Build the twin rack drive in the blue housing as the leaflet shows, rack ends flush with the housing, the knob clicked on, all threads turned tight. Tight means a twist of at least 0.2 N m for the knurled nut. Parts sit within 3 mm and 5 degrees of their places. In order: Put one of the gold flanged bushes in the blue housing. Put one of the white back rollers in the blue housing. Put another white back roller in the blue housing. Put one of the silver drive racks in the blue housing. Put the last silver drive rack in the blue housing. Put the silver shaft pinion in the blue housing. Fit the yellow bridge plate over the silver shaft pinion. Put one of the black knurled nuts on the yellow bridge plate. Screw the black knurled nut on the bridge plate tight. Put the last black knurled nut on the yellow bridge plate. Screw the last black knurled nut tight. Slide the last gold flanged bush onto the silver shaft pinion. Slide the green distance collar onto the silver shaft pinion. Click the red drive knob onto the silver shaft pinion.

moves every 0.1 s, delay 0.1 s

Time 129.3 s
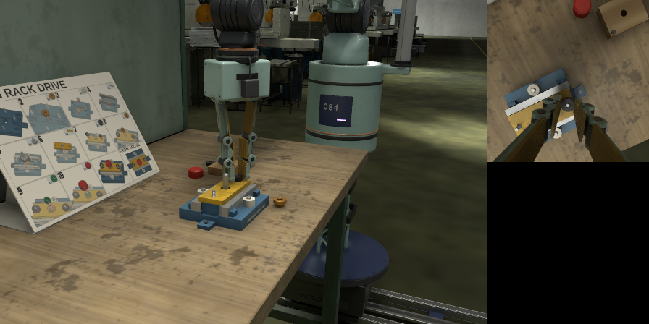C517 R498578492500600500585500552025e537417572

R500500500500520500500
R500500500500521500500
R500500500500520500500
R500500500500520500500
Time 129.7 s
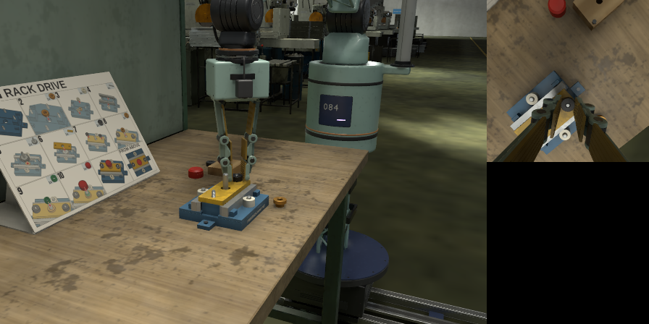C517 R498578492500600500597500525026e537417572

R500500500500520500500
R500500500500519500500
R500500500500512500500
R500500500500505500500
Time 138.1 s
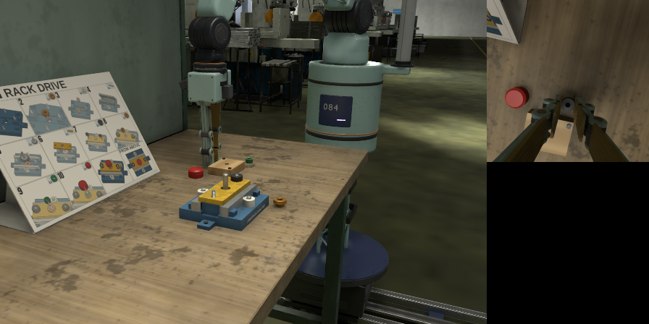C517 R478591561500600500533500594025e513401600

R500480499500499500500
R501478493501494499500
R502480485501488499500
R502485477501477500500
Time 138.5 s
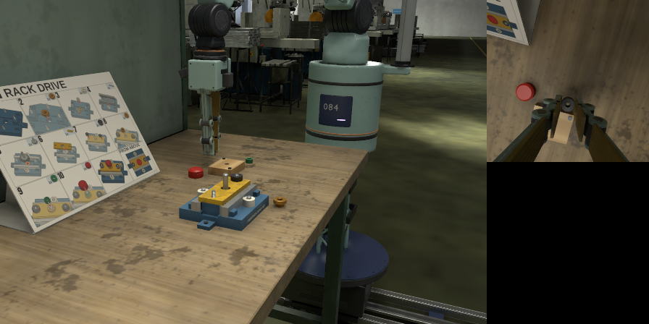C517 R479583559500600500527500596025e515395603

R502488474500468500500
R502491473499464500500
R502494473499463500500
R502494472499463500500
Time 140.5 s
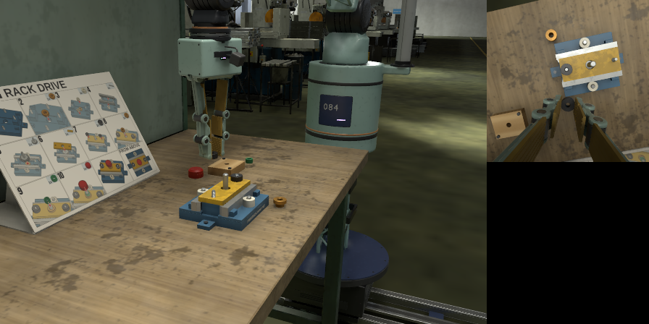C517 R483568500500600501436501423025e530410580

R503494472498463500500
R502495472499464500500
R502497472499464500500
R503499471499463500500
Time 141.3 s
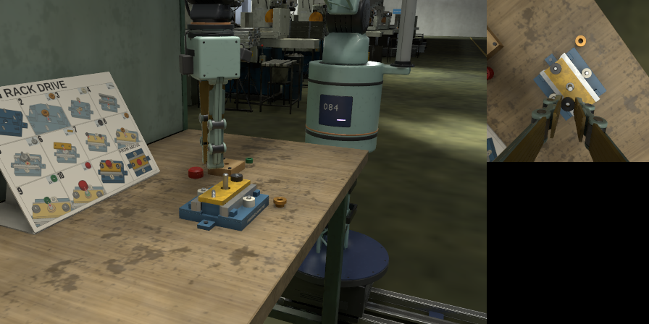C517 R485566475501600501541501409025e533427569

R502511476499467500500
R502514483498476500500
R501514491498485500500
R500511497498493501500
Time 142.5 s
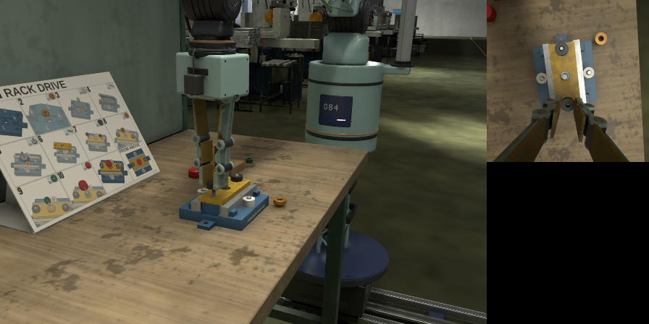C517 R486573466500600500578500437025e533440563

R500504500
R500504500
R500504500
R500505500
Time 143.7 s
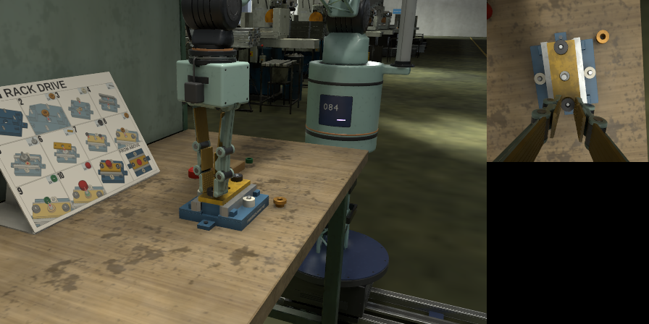C517 R486577466500600500578500437025e533442562

hold
hold
R500500500500517500500
R500500500500534500500
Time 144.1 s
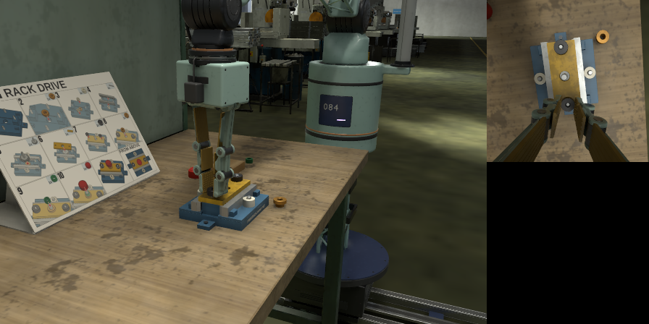C517 R486577466500600500576500435025e533442562

R500500500500540500500
R500500500500540500500
R500500500500541500500
R500500500500541500500
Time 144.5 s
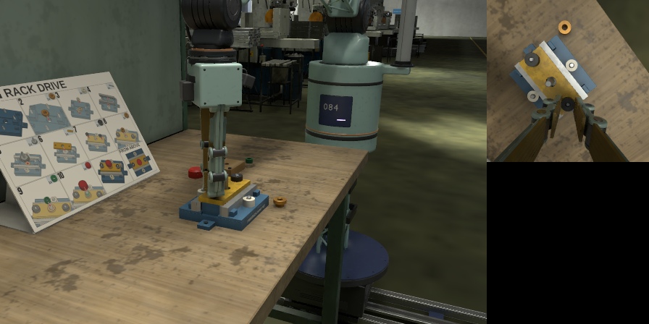C517 R486577466500600500526500403025e533442562

R500500500500540500500
R500500500500540500500
R500500500500541500500
R500500500500541500500
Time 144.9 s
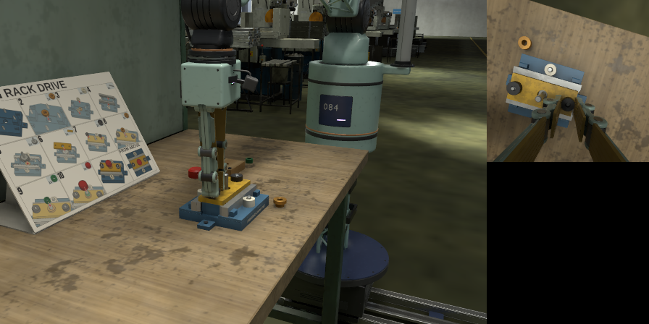C517 R486577466500600500465500406025e533443562

R500500500500541500500
R500500500500541500500
R500500500500541500500
R500500500500540500500
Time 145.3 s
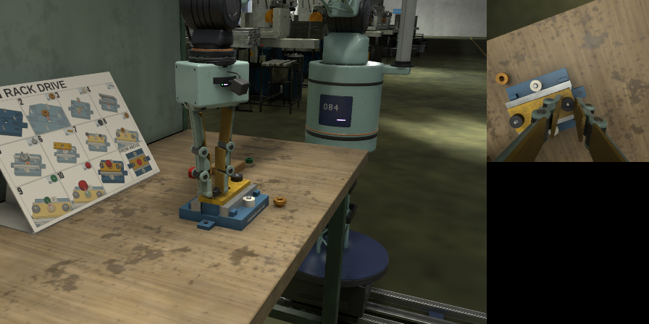C517 R486577466500600500417500444025e533442562

R500500500500540500500
R500500500500541500500
R500500500500541500500
R500500500500541500500
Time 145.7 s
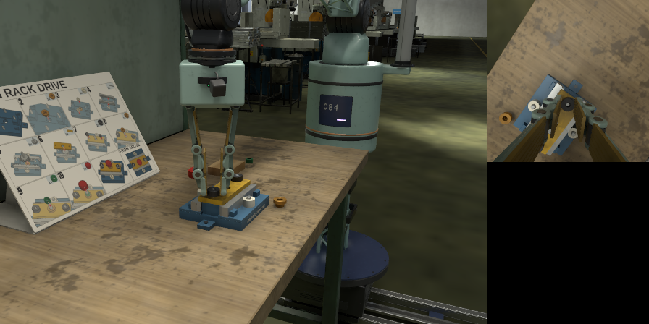C517 R486577466500600500400500503025e533442562

R500500500500540500500
R499500500500540500500
R499500500500541500500
R499500500500541500500
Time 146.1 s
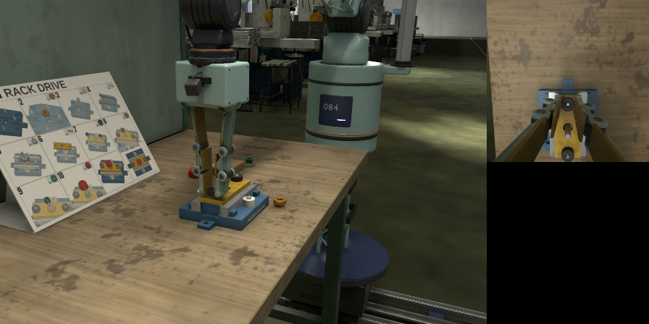C517 R486577466500600500420500560025e533442562

R500500500500541500500
R500500500500541500500
R500500500500540500500
R499500500500540500500
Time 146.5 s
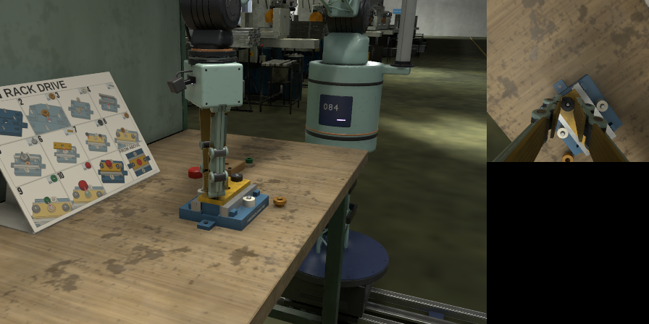C517 R486577466500600500470500595025e533442562

R499500500500541500500
R499500500500541500500
R499500500500541500500
R499500500500541500500
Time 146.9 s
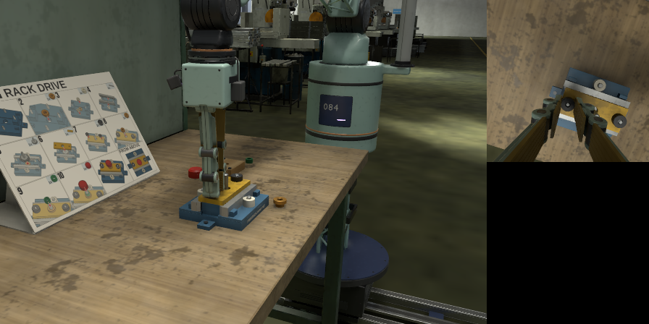C517 R486577466500600500530500595025e533443562

R499500500500541500500
R499500500501540500500
R499500500500540500500
R500500500500541500500
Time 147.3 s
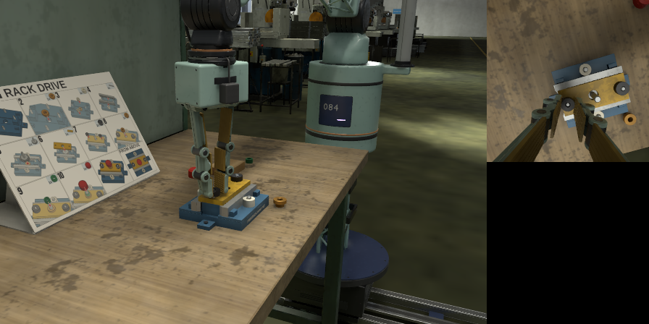C517 R486577466500600500580500560025e533443562

R500500501500541500500
R499500500501541500500
R499500501501541500500
R500500501500535500500
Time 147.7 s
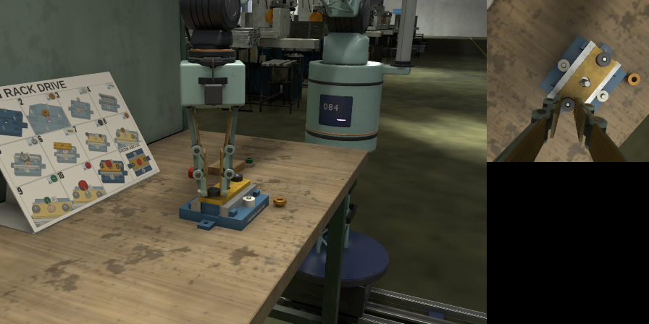C517 R486577466501600500600499503025e533443562

R500500501500520501500
R500500500500506500500
hold
hold
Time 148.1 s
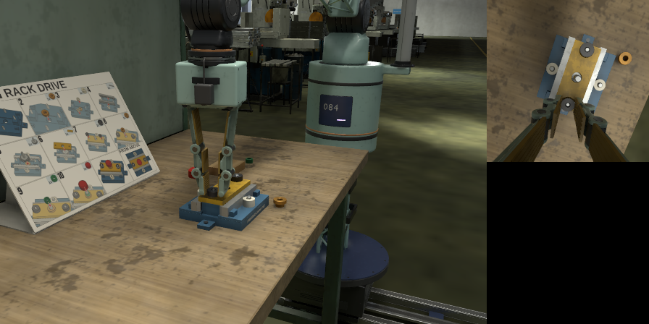C517 R486577466501600500597499477025e533442562

R500500501500501500510
R499500501500501500509
hold
R500500500
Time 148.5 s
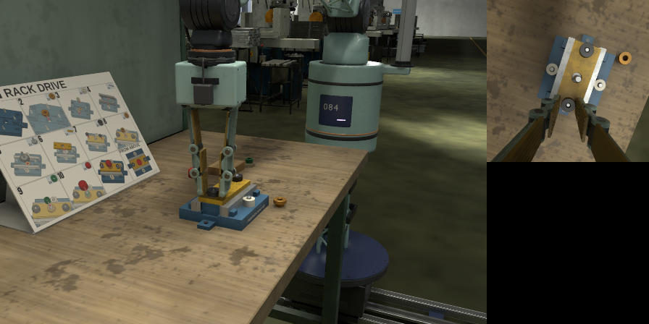C517 R486577466500600500597500476036e532443562

R501500499500495500500
R501500500500480500500
R500500500500466500500
R500500500500460500500
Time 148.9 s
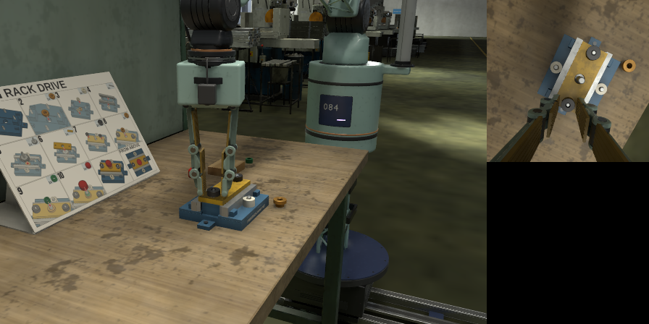C517 R486577466500600500600500496035e533442562

R500500500500459500500
R500500500500459500500
R500500500500460500500
R500500500500460500500
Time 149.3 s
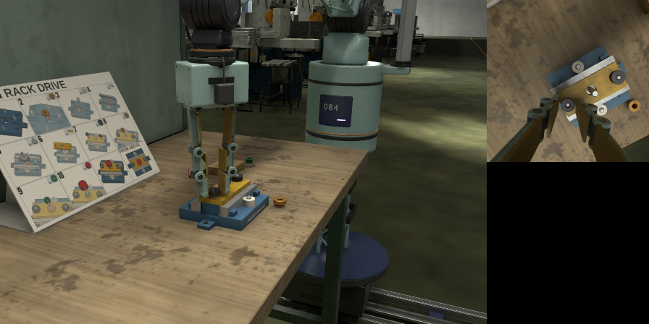C517 R486577466500600500584500555035e533443562

R500500500500460500500
R500500500500460500500
R500500500500461500500
R500500500500461500500
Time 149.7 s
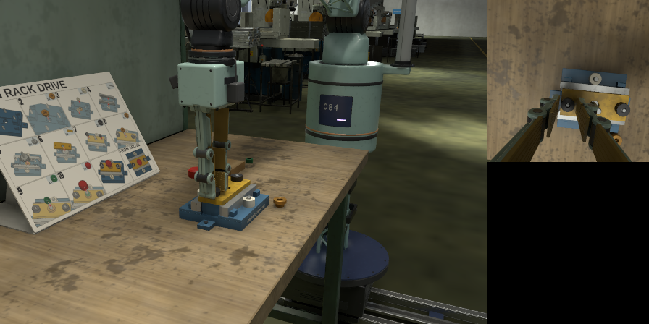C517 R486578466500600500538500593035e533443562

R500500500500460500500
R500500500500460500500
R500500500500460500500
R500500500500460500500
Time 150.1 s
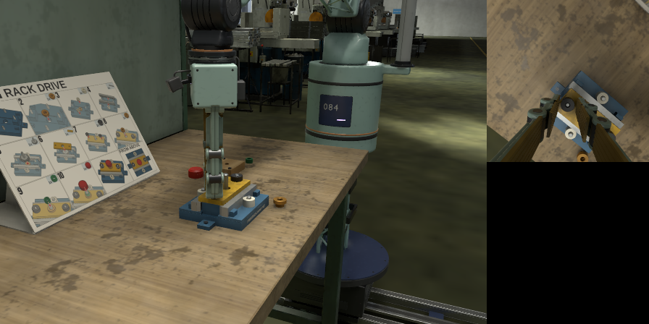C517 R486577466500600500478500598035e533442562

R500501500500460500500
R500500500500460500500
R500499500500460500500
R500500500500460500500
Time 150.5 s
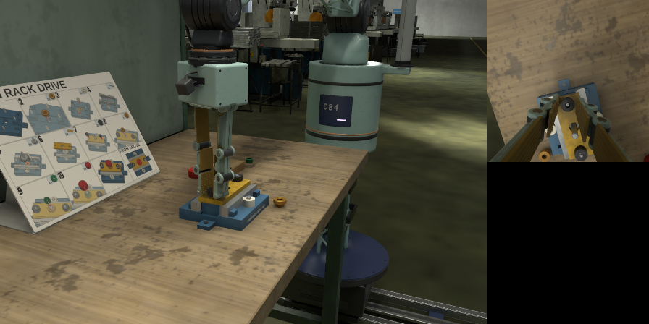C517 R486577466500600500426500568035e533442562

R500500500500460500500
R500500500500461500500
R500500500500460500500
R500500500500460500500
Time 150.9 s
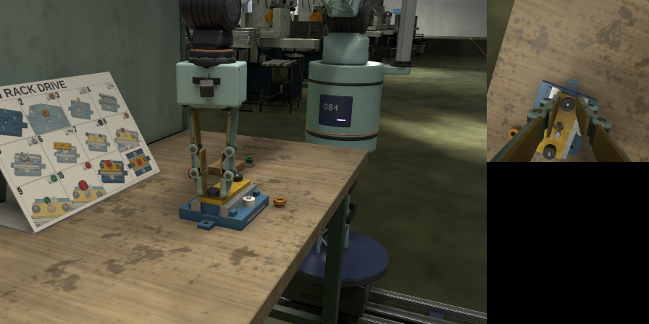C517 R486577466500600500401500514035e533442562

R500500500500460500500
R500500500500460500500
R500500500500460500500
R500500500500460500500
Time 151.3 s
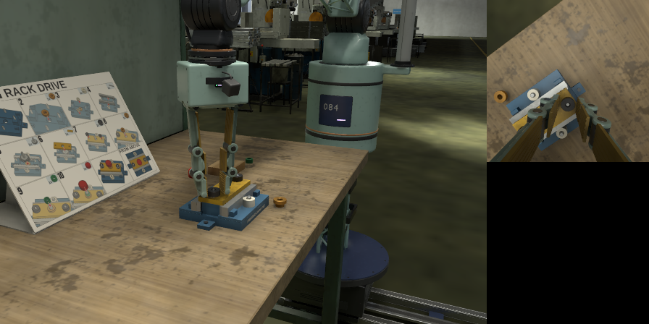C517 R486577466500600500411500454035e533442562

R500500500500461500500
R500500500500460500500
R500500500500460500500
R500500500500460500500
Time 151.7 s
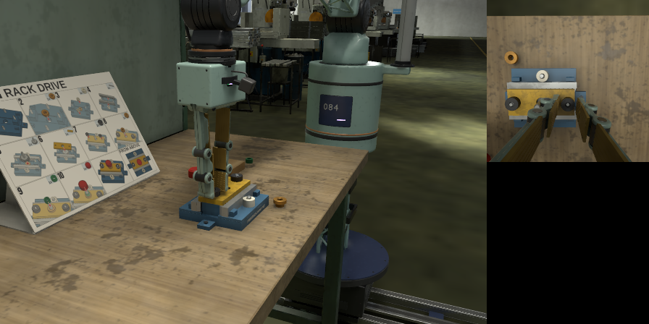C517 R486577466500600500453500412035e533443562

R500499500500460500500
R500500500500460500500
R500501500500468500500
R500500500500484500500
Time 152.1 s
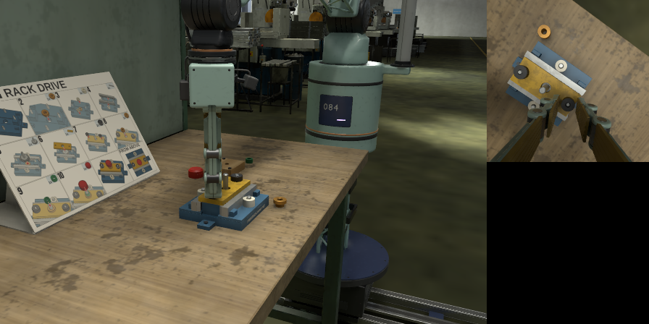C517 R486577466500600500511500401035e533443562

hold
hold
hold
R500500500500500500481
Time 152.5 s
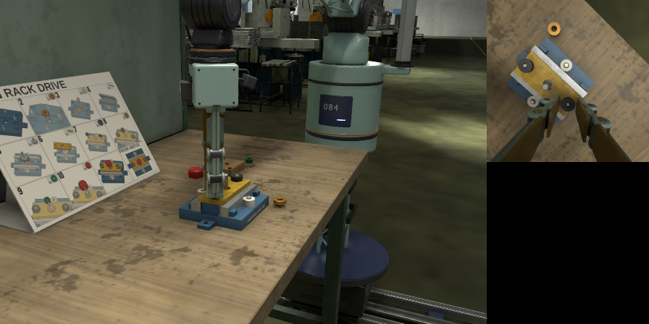C517 R486577466500600500518500402035e533443562

hold
hold
hold
R500501500500508500500
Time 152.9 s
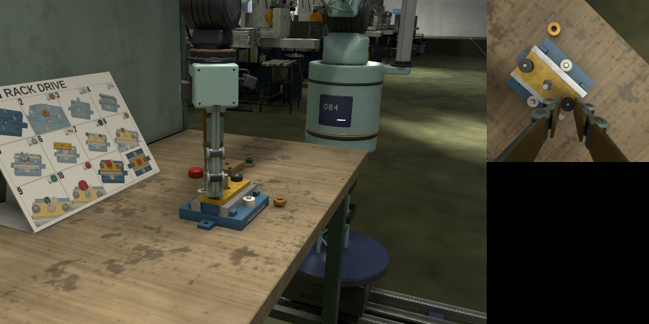C517 R486577466500600500519500402026e533443562

R500501500500524500500
R500501500500536500500
R500501500500540500500
R500501500500540500500
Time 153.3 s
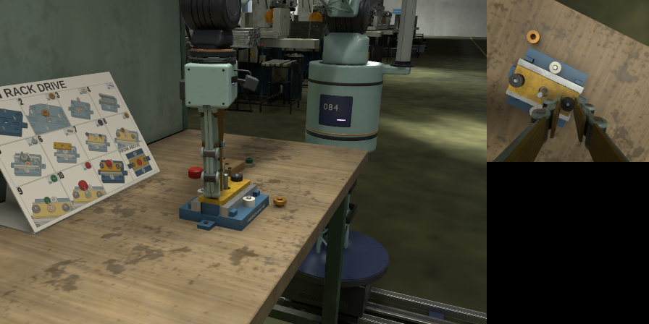C517 R486577466500600500480500402026e533443562

R500501500500540500500
R500501500500540500500
R500501500500540500500
R500501500500540500500
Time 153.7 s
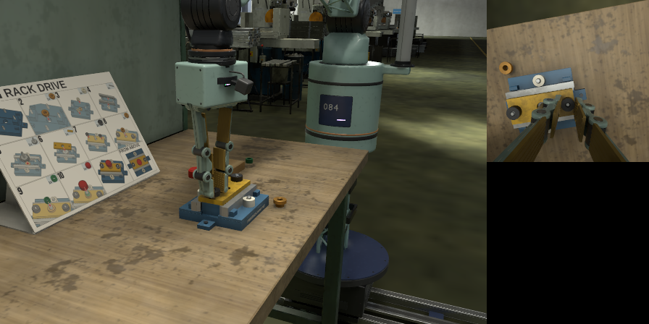C517 R486577466500600500428500431026e533443562

R500501500500540500500
R500501500500540500500
R500501500500540500500
R500501500500540500500
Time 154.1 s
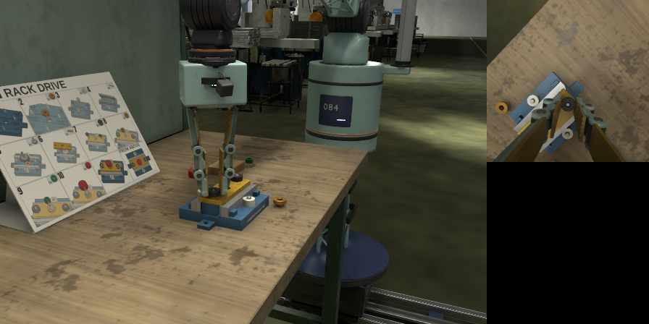C517 R486577466500600500401500485026e533443562

R500501500500540500500
R500501500500540500500
R500501500500540500500
R500501500500540500500
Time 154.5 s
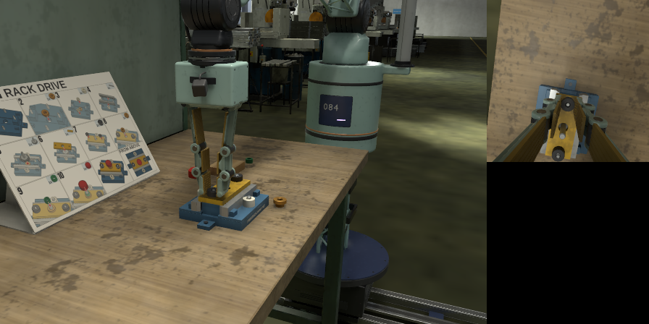C517 R486577466500600500410500544026e533442562

R499501500500540500500
R499501500500540500500
R500501500500540500500
R500501500501540500500
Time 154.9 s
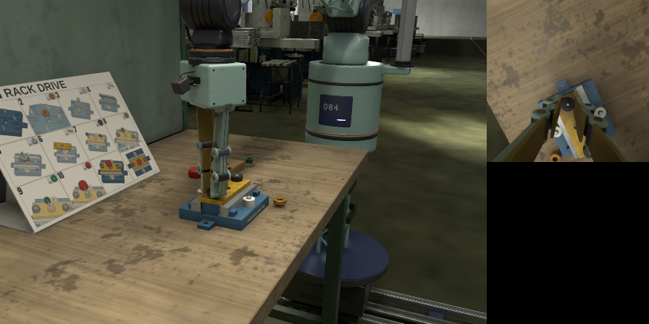C517 R486577466500600500452500587026e533442562

R500501500501540500500
R499501500500540500500
R500501500499540500500
R499501500500540500500
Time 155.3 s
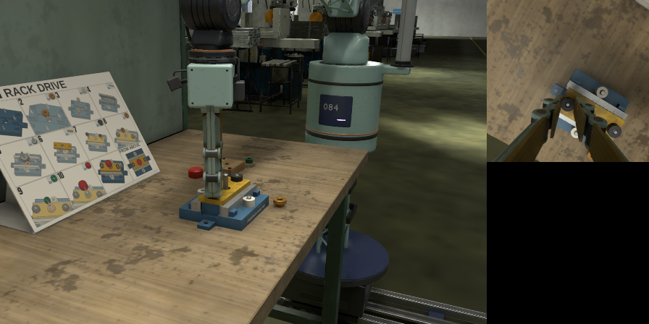C517 R486577466500600500510500599026e533443562

R499500500500540500500
R499500500500540500500
R500500500500540500500
R500500500500540500500
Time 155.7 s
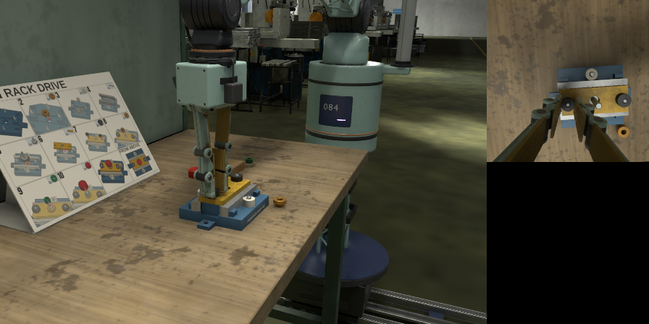C517 R486578466500600500565500576026e533443562

R500500500500540500500
R499500500500540500500
R499500500500541500500
R500500500500541500500
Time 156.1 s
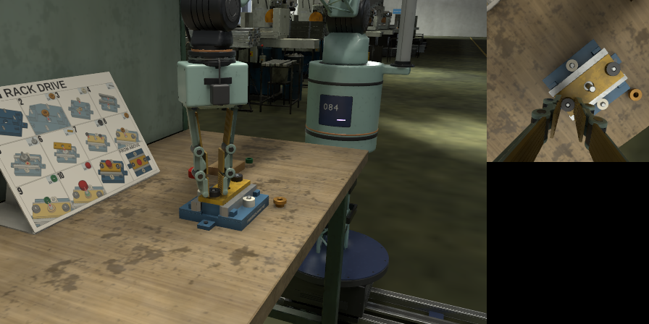C517 R486578466500600500597500525026e533443562

R500500500500540500500
R500500500500529500500
R499500500500513500500
hold
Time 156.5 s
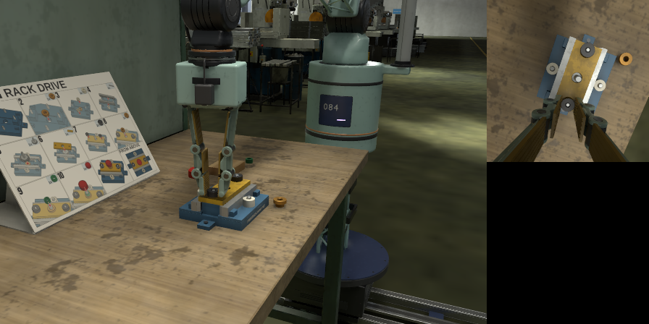C517 R486578466500600500597500476026e533442562

hold
R500500500500500500510
R500500500500500500509
hold
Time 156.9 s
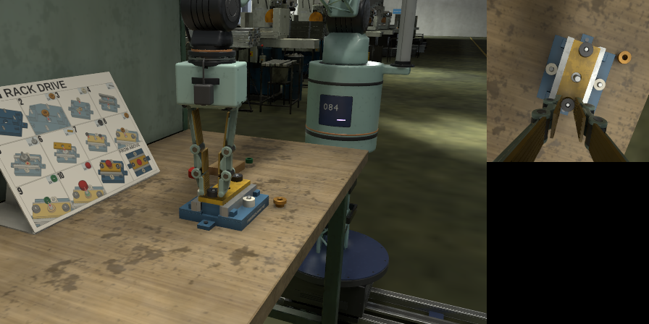C517 R486578466500600500597500475029e533443562

hold
R500500500500496500500
R500500500500481500500
R500500500500466500500
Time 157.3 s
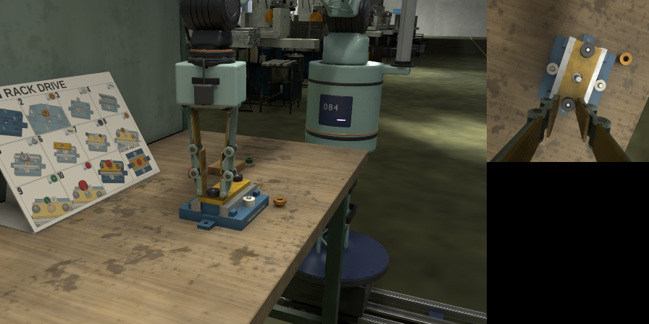C517 R486578466500600500598500481035e532443562

R500500500500460500500
R500500500500460500500
R500500500500460500500
R500500500500460500500
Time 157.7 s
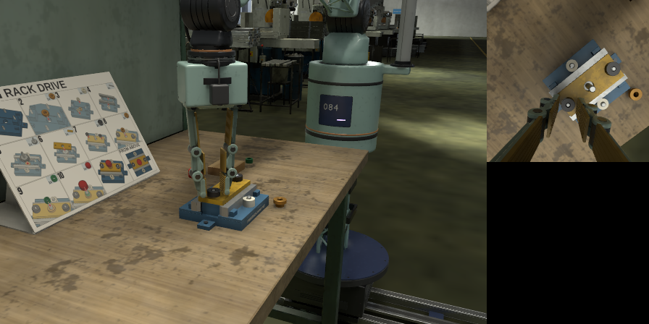C517 R486578466500600500592500539035e532443562

R500500500500460500500
R500500500500460500500
R500500500500460500500
R500500500500460500500
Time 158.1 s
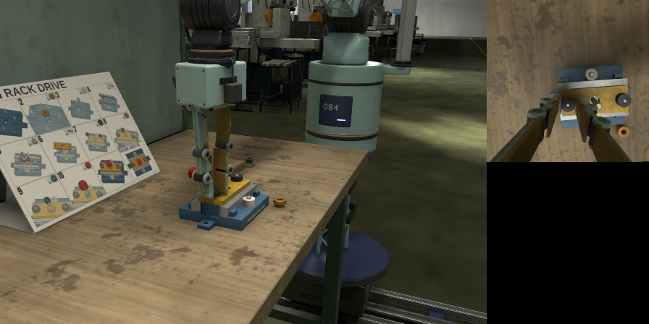C517 R486578466500600500553500585035e533443562

R500500500500460500500
R500500500500460500500
R500500500500460500500
R500500500500460500500
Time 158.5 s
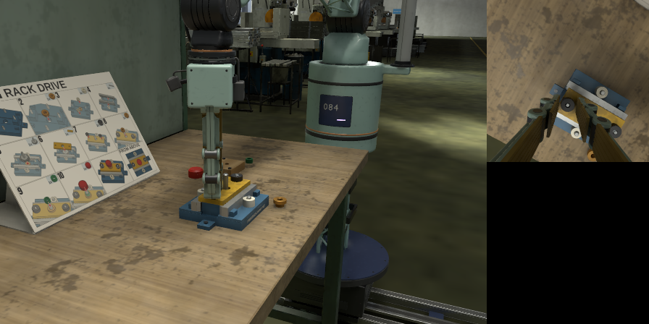C517 R486578466500600500495500600035e533443562

R500500500500460500500
R500500500500459500500
R500500500500459500500
R500500500500460500500
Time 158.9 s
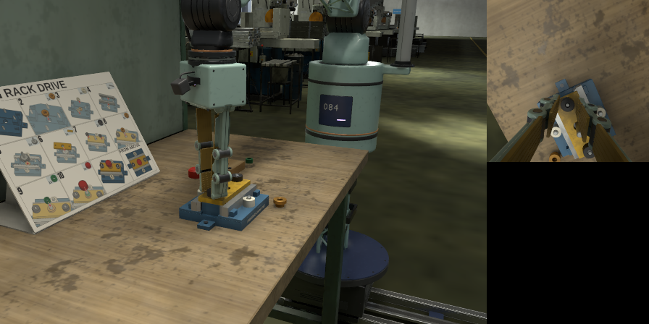C517 R486578466500600500438500579035e533443562

R500500500500460500500
R500500500500460500500
R500500500500460500500
R500500500500460500500
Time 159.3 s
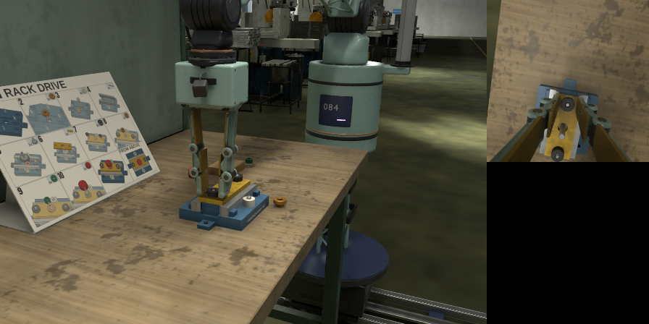C517 R486578466500600500404500529035e533443562

R500500500500460500500
R500500500500460500500
R500500500500460500500
R500500500500460500500
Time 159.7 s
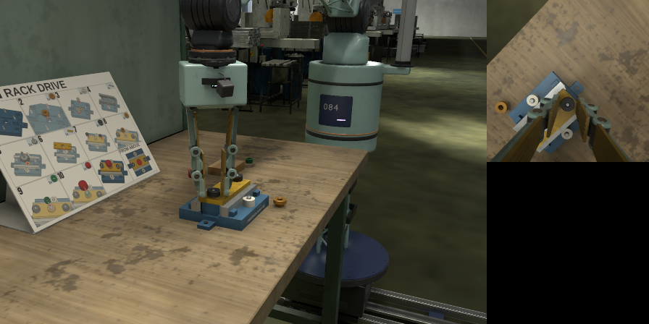C517 R486578466500600500405500469035e533443562

R500500500500460500500
R500500500500460500500
R500500500500460500500
R500500500500460500500
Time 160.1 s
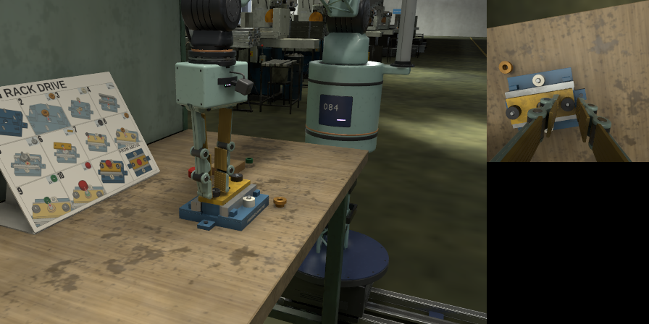C517 R486578466500600500440500420035e533443562

R500500500500460500500
R500500500500460500500
R500500500500460500500
R500500500500466500500
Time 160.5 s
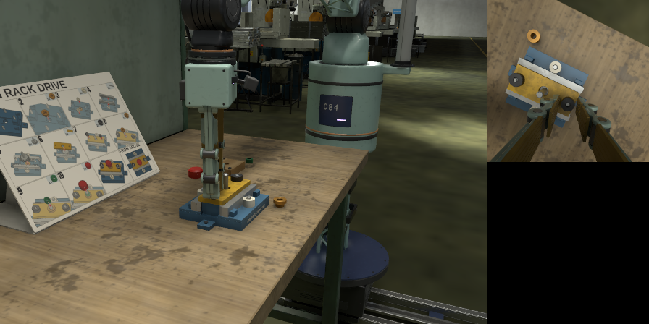C517 R486578466500600500496500400035e533443562

R500500500500482500500
hold
hold
R500500500500501500481
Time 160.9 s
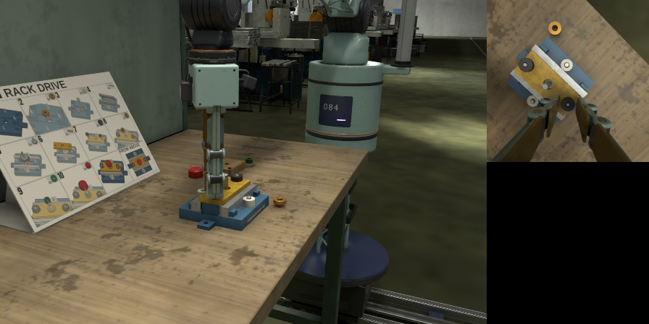C517 R486578466500600500520500402035e533443562

hold
hold
hold
R500500500500501500500
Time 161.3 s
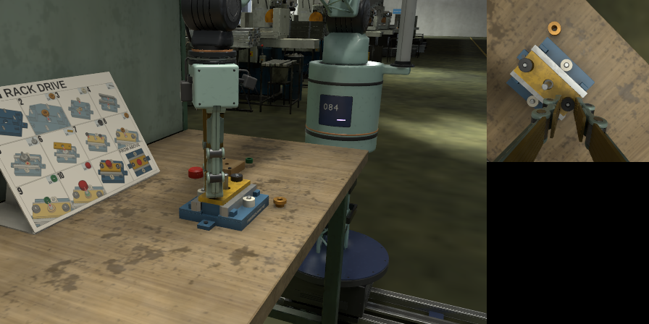C517 R486578466500600500519500402026e533443562

R500500500500513500500
R500500500500530500500
R500500500500539500500
R500500500500540500500
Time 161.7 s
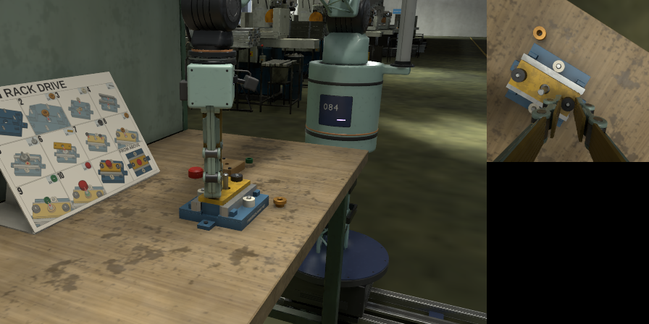C517 R486578466500600500490500401025e533443562

R500500500500540500500
R500500500500540500500
R500500500500540500500
R500500500500540500500
